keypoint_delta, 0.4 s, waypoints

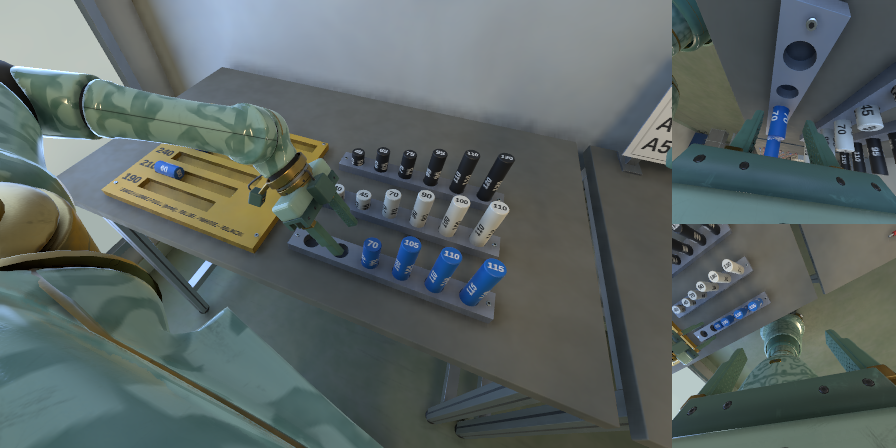R 271 111 110, 0 100 0, 79 0 -61, 110. L 11 395 287, 59 77 -25, 39 0 92, 56. Base. Head 38 52. Camera 465, 0 79 62, 100 0 0

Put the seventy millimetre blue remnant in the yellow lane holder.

R500500500 L513513492512488495512488495 B500500500 E500500
